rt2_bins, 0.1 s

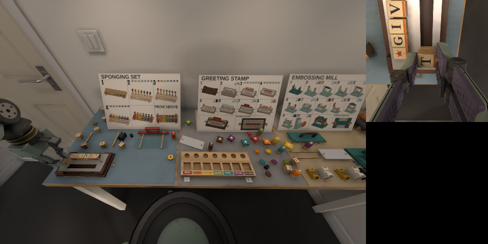R 466 483 88, 0 0 -100, -100 1 0, 23. Base. Head 0 46. Camera 237 0 539, 70 0 -72, 0 -100 0

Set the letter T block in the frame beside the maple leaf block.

0 128 128 128 128 128 128 216 128 128 128 128 128
